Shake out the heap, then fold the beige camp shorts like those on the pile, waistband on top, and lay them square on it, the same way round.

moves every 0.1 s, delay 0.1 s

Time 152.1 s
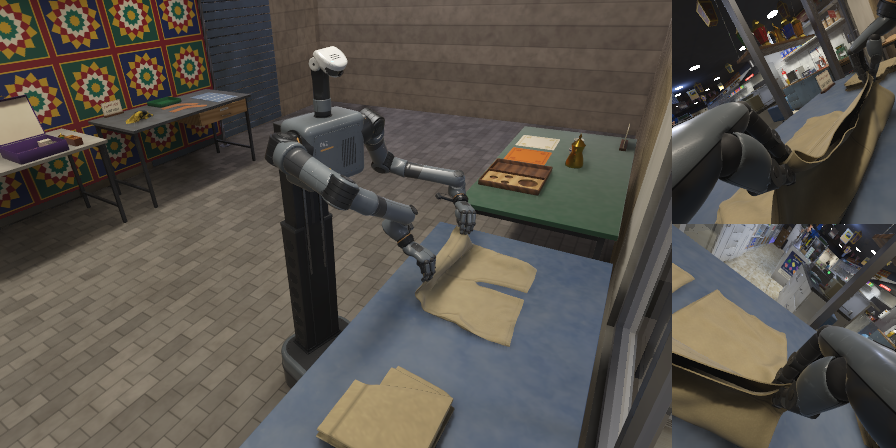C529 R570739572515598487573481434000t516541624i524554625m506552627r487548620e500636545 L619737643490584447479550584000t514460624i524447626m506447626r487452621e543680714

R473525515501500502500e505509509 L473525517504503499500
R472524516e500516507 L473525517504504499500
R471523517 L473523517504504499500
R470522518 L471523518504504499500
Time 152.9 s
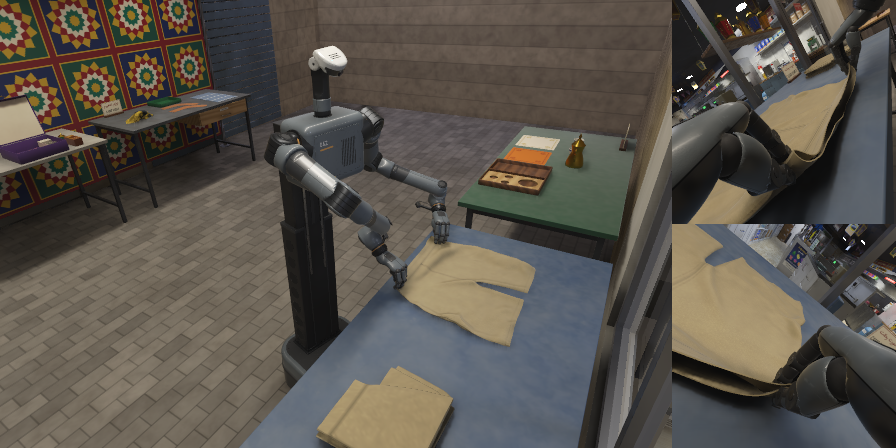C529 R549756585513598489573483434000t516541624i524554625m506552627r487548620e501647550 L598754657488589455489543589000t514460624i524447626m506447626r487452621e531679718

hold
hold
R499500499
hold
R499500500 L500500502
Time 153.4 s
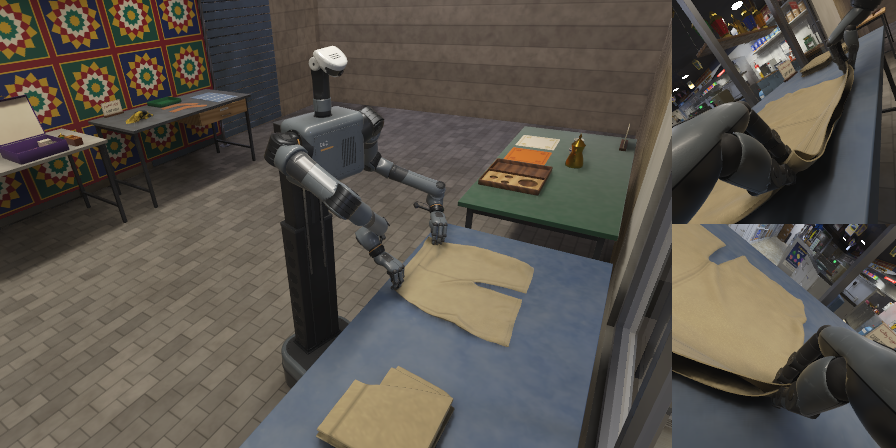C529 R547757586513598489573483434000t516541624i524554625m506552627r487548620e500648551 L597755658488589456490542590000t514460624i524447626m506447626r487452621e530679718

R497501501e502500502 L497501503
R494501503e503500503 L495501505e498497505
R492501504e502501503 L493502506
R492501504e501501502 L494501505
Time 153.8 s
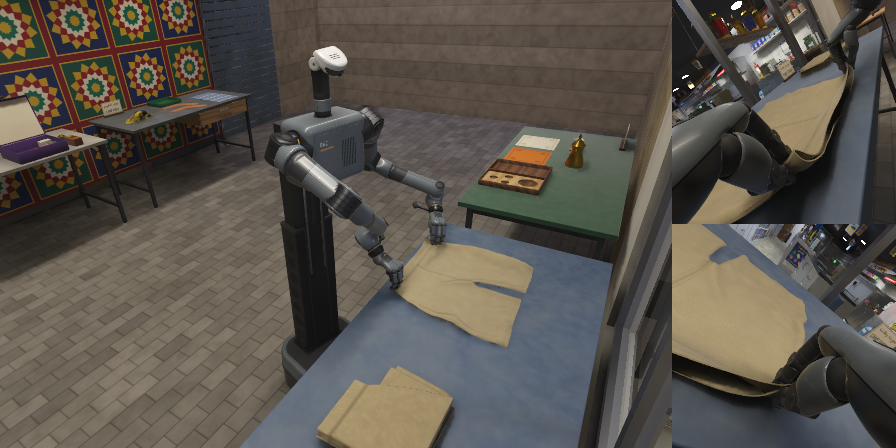C529 R546757587513599489573483434000t516541624i524554625m506552627r487548620e501648552 L595756658488589457490542590000t514460624i524447626m506447626r487452621e529679719

Re501501502 L496501504
R498500500
hold
hold
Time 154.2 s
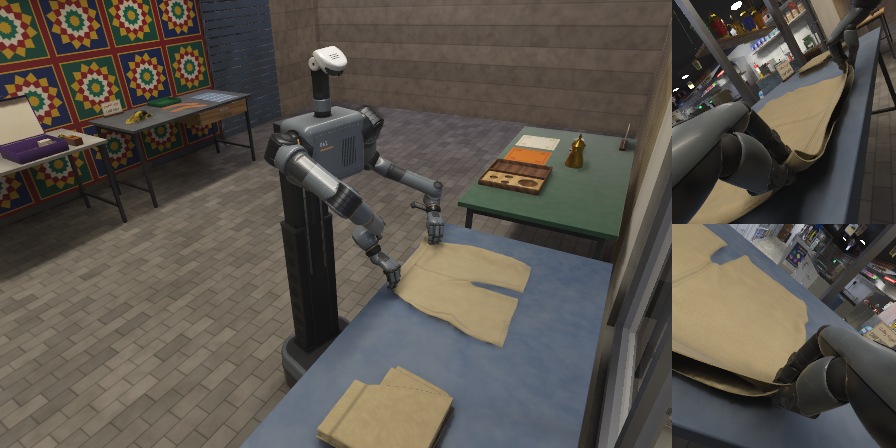C529 R544757588513599489573483434000t516541624i524554625m506552627r487548620e502649553 L594756660488589456490542590000t514460624i524447626m506447626r487452621e528678720

hold
R500500499t506532484i499482491m500489493r500503501 L500499501t507467484i498520491m500510494r500497501
Rt502508496i500503499m500507498r499512502 Lt503492496i500498500m500493499r499485502
Rt501476500i502523500m500527499r497530502 Lt502523501i502476501m500474500r497468501
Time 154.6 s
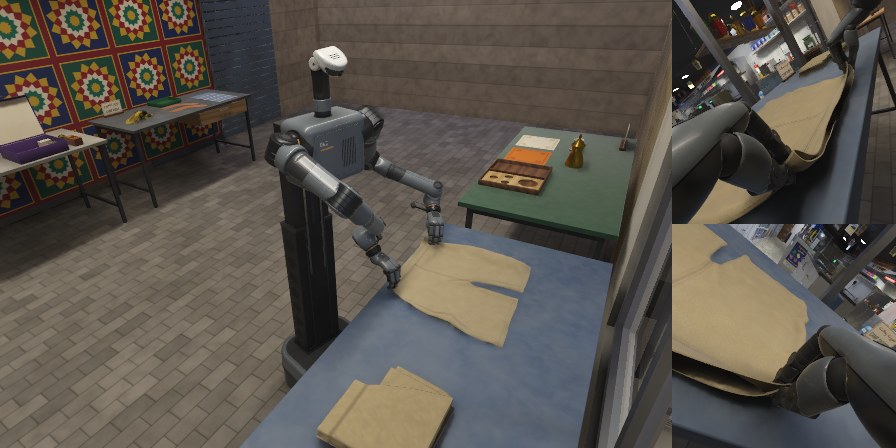C529 R544758588513599489573483434000t516542624i524555625m506554626r487551621e502649553 L594756660488589457490542590000t514460624i524446626m506444626r487448622e528678720

Rt501470501i503527500m500530500r497531501 Lt502533500i503470499m500470499r497467499
Rt501464500i502524500m500522499r498521499 Lt502535500i503472498m500476499r498478498
Rt500481499i501515499m500513498r499510498 Lt501518499r499490498
Rt500492499i501506499m500505498r499507498 Lt500506499i501494499r500496499
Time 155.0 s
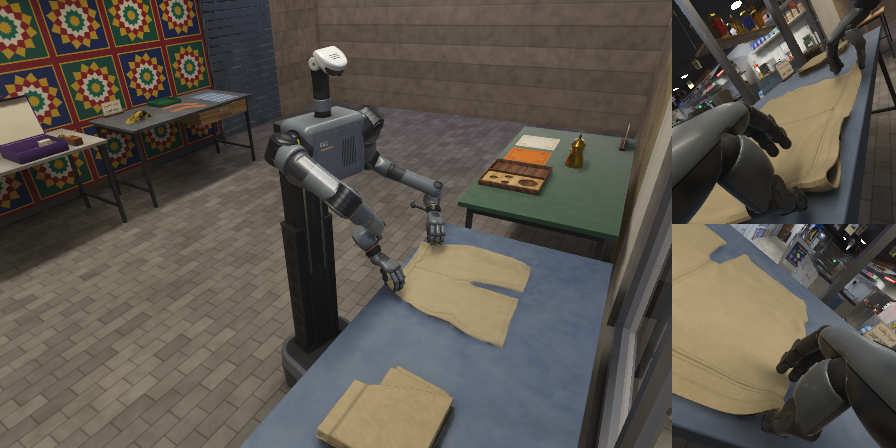C529 R544758588513599489573483434058t517509624i527583625m506583625r484581622e502649552 L594756660488589457490542590061t517492624i527415625m506415625r484416621e528678720

Li500499500
Rm500501500r500503500
Lr500499500
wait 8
R499496501 L500496503
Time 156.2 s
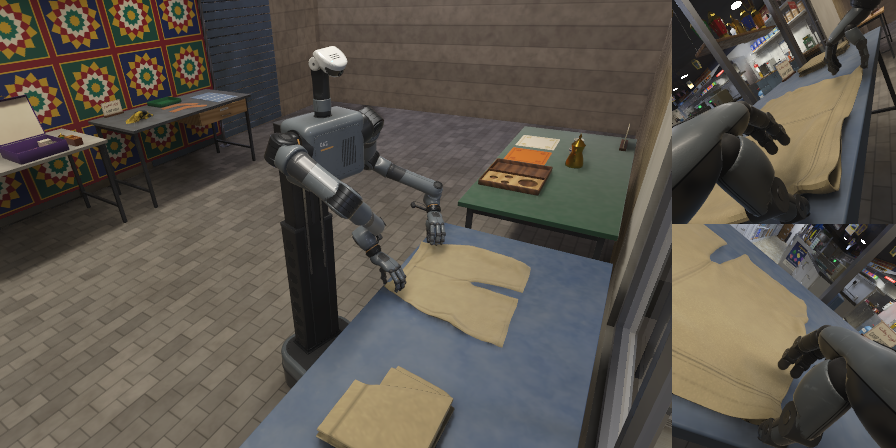C529 R544758588513599489573483434062t517507624i527586625m506586624r484586621e502649552 L594756660488589457490542590063t517493624i527414625m506414625r484414621e528678720

R498489502 L499488508
R497481503 L500477512
R495473503 L502468515500499500500
R496468500 L507462512501497500500
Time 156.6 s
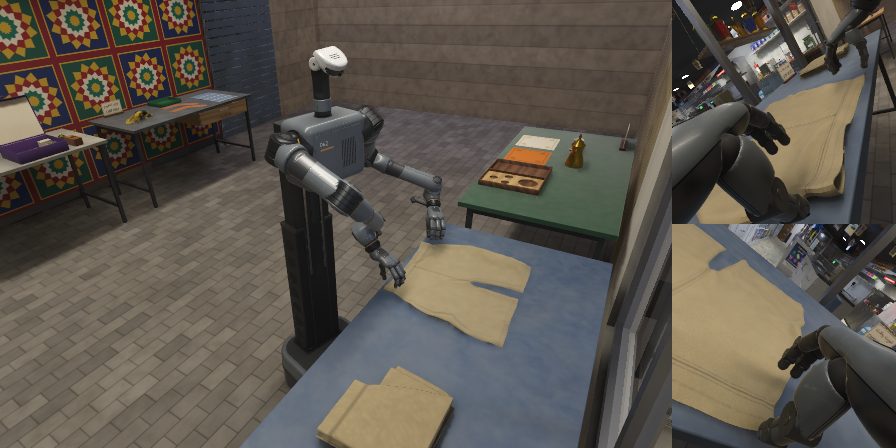C529 R543752589513599489573483434062t517507624i527586625m506586624r484586621e502646551 L594749664488590457490542590063t517493624i527414625m506414625r484414621e526676723

R500468497500499501500 L513460507503495500500
R503469493501498502500 L518460501504494499500
R506470490502498503500 L521461497504493499500
R508470486502498503500 L522461496504493499500
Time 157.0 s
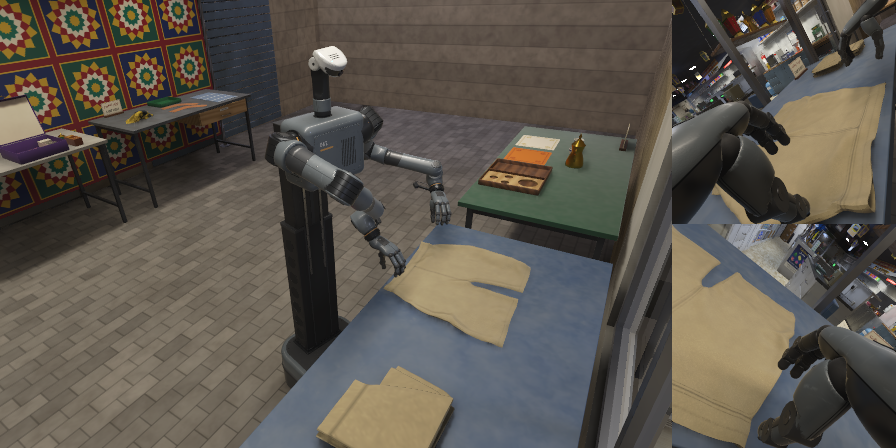C529 R544736586511599490575485435062t517507624i527586625m506586624r484586621e502631545 L602730666493592461481537591063t517493624i527414625m506414625r484414621e524668730

R509470484502498502500 L523461495504493499500e509486511
R510470483501498502500 L524462494504493499500
R511470483501498502500 L524463493504493499500
R511470483501497502500 L524464493503494499500
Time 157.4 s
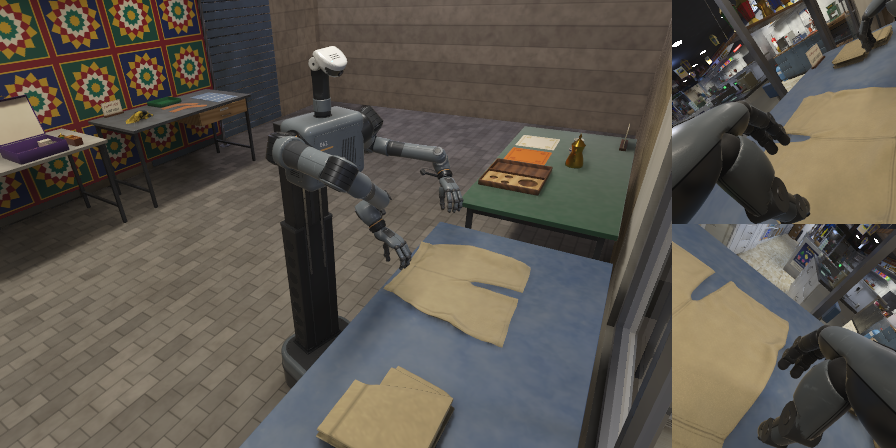C529 R548723579508599493577489437062t517507624i527586625m506586624r484586621e498617539 L612714664498594467472531591063t517493624i527414625m506414625r484414621e528662734

R510470484502497502500 L523464492503494499500
R509470485502498502500 L524464492503494499500
R507470486501499502500 L524465491503495499500
R507469486501498501500 L525466490503495499500
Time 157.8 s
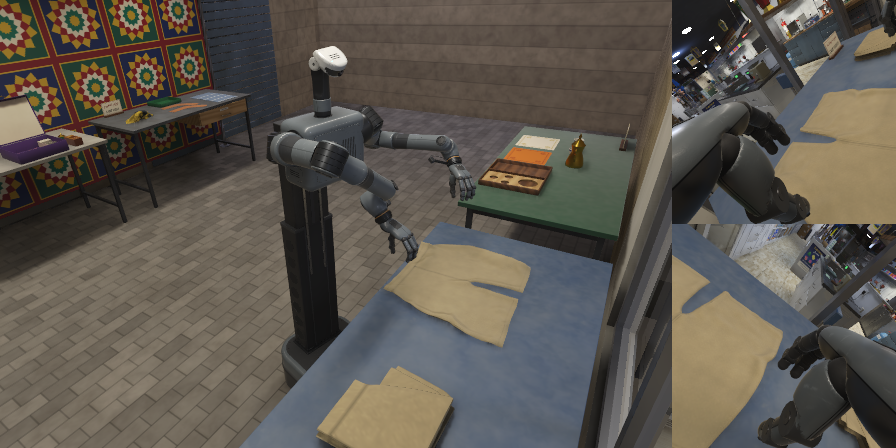C529 R551710572505600495579493440062t517507624i527586625m506586624r484586621e491604536 L623699661501596472465527590063t517493624i527414625m506414625r484414621e537658736

R507470487502498501500 L526466490503494499500
R506470487502498502500 L527466488503494499500e529485501
R506469486501498502500 L528467487504495499500
R506469486501498502500 L528467486504495499500
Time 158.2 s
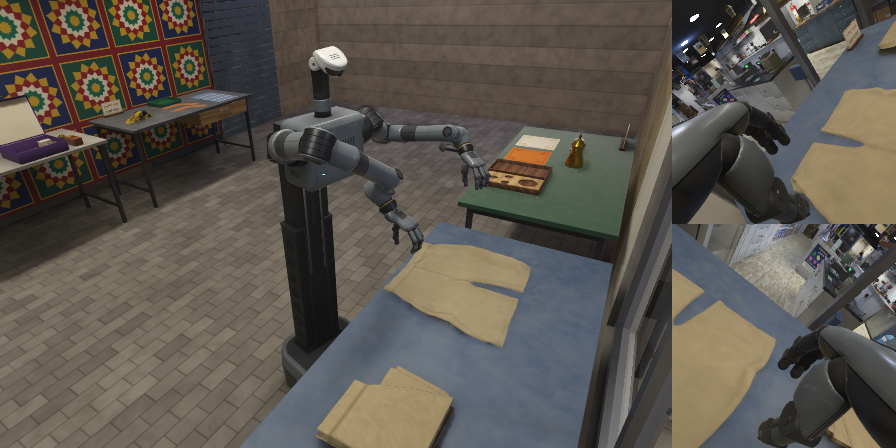C529 R554697567503600497581495442062t517507624i527586625m506586624r484586621e482594534 L634684656505597477458523588063t517493624i527414625m506414625r484414621e549652736

R506469487501498502500 L528468486503494499500
R506469487502498502500 L529469485503494499500
R506469487 L529469484503495499500
R505473488501499501500 L526473485503495499500
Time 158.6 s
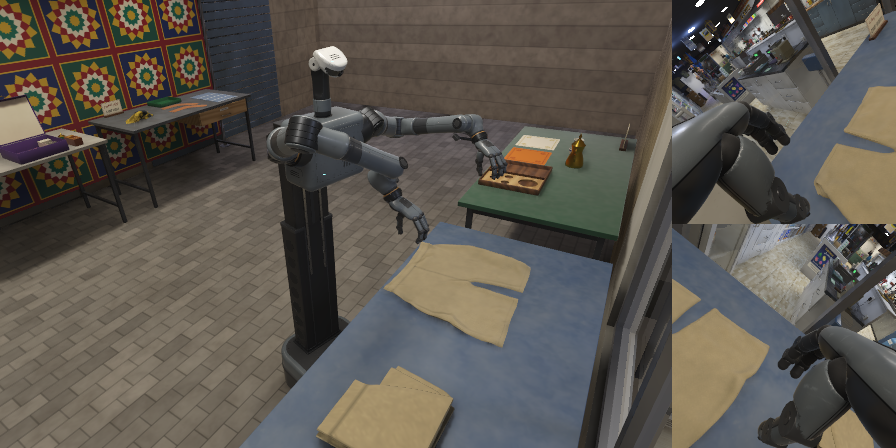C529 R556685562501600499583498444062t517507624i527586625m506586624r484586621e476588534 L646673650507598482452519586063t517493624i527414625m506414625r484414621e560647733

R504479491501498501500 L520479488502496499500
R502486494 L513487492501497499500
L505494497
hold
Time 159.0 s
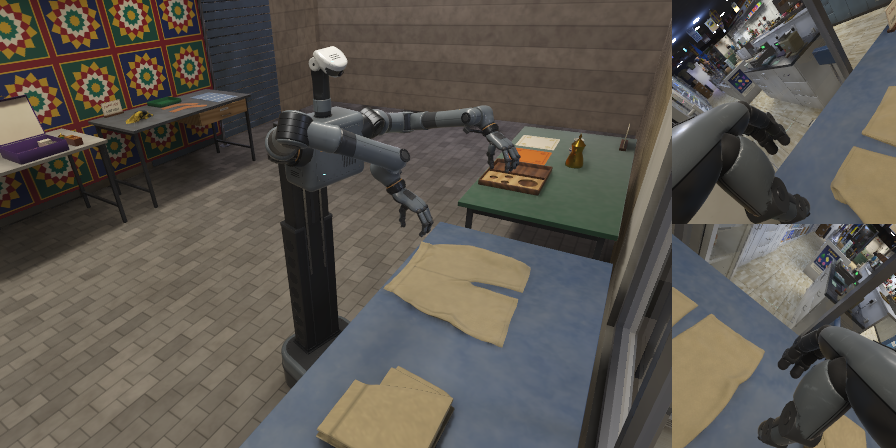C529 R558678558500600500584500445062t517507624i527586625m506586624r484586621e470584533 L653665645508599485448517583063t517493624i527414625m506414625r484414621e570640729

hold
R500500500
hold
hold
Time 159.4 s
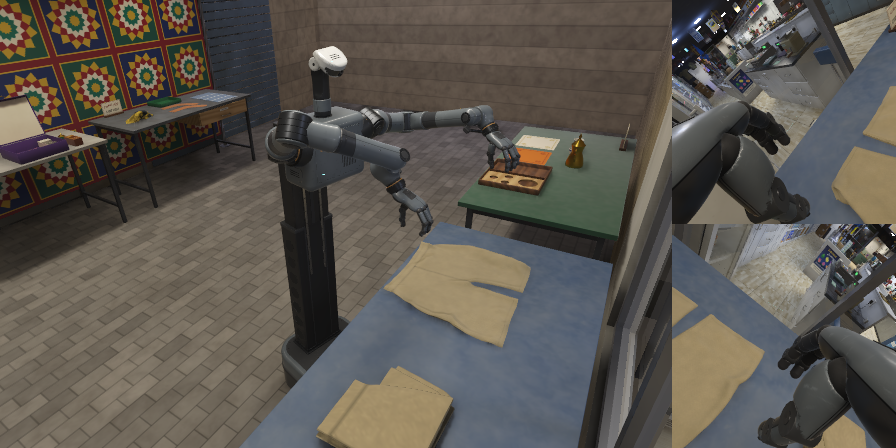C529 R558678558500600499584500445062t517507624i527586625m506586624r484586621e470584533 L653665646509598485448517583063t517493624i527414625m506414625r484414621e570640729

R500501499 L500500500
R500501499
R500500499500500501500
hold
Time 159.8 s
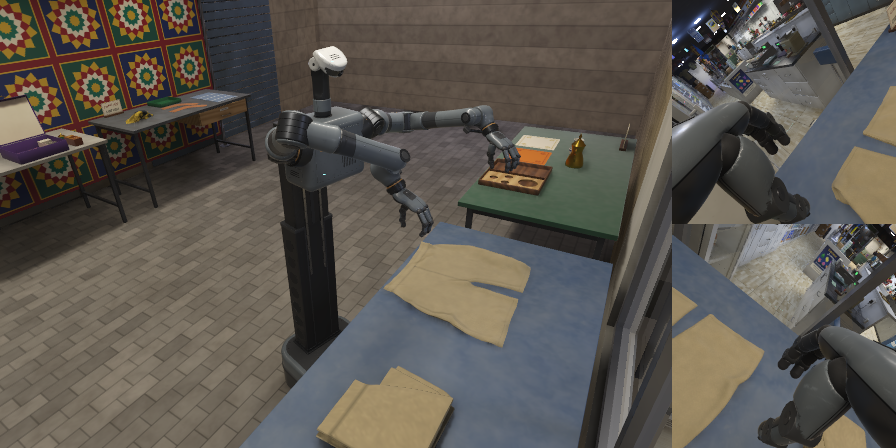C529 R558678558500600500584500445062t517507624i527586625m506586624r484586621e470584533 L653665646509598485448517583063t517493624i527414625m506414625r484414621e570640729

R500500500
hold
R499501503501500500500
R499503509504500500500
R499506518509500500500e502503499
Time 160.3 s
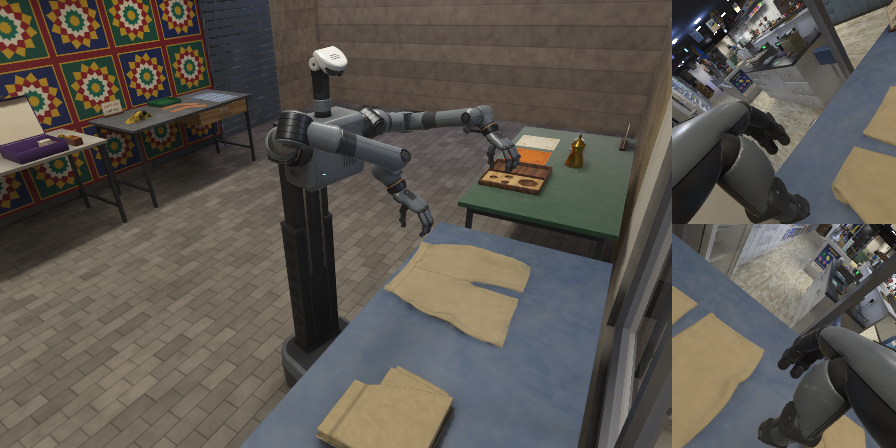C529 R558678558499600500584501445062t517507624i527586625m506586624r484586621e470584533 L653665646509598485448517583063t517493624i527414625m506414625r484414621e570640729

R498509527514501500500e503505498
R497510536519501500500e504509497
R497509545523502500500e504512496
R497506553528503500500e505515495
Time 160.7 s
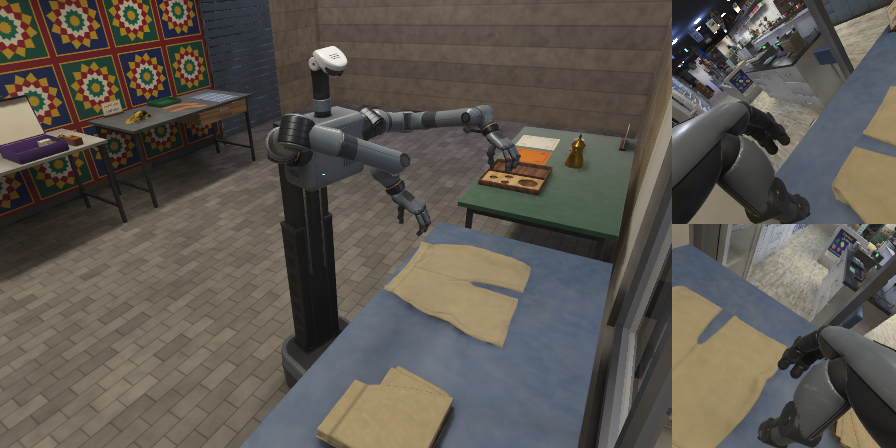C529 R557682572500597524583513446062t517507624i527586625m506586624r484586621e472588532 L653665646509598485448517583063t517493624i527414625m506414625r484414621e570640729

R497502560533505500500e505519494
R498495564537507501500e506522494
R500486566540510501500e506525494
R504476563544513502500e504526493
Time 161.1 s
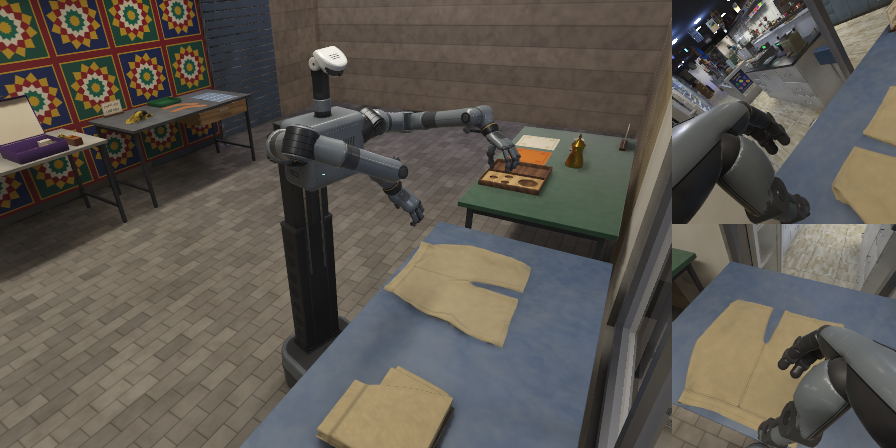C529 R556682597503579561579536451062t517507624i527586625m506586624r484586621e474594530 L653665646509598485448517583063t517493624i527414625m506414625r484414621e570640729

R508467557547517503500e504530494
R514459547550521505500e503533494
R520454533552524507500e502535494
R527454516553528508500e502538496
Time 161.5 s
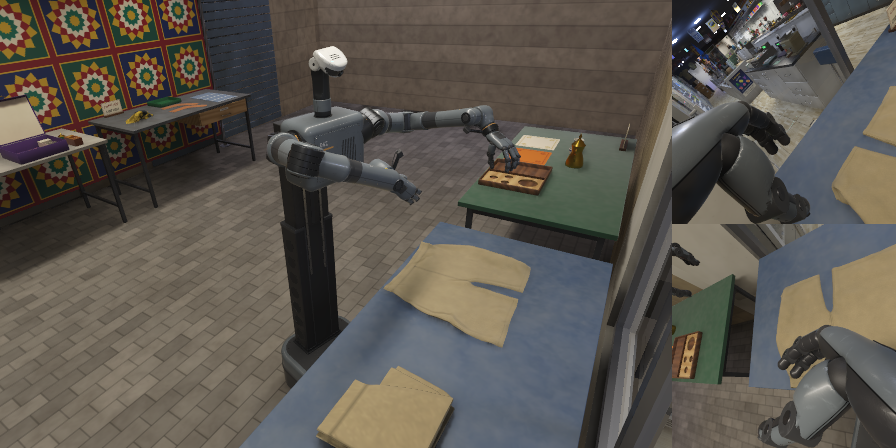C529 R561666622521524595567567468062t517507624i527586625m506586624r484586621e476605528 L653665646509598485448517583063t517493624i527414625m506414625r484414621e570640729

R532460496553532510500e500541497
R535470477552535514500e497543498
R535475461552536516500
R534484448550537518500
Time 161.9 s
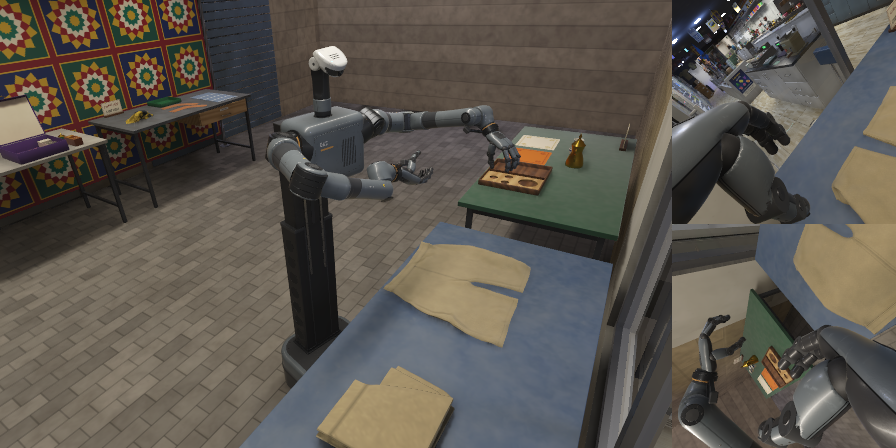C529 R578645619568458561546588509062t517507624i527586625m506586624r484586621e476625527 L653665646509598485448517583063t517493624i527414625m506414625r484414621e570640729

R528497441548538519500e496529502
R519512439546538521500e495530503
R511518443543534522500e494523502
R505515450541528522500e493513500
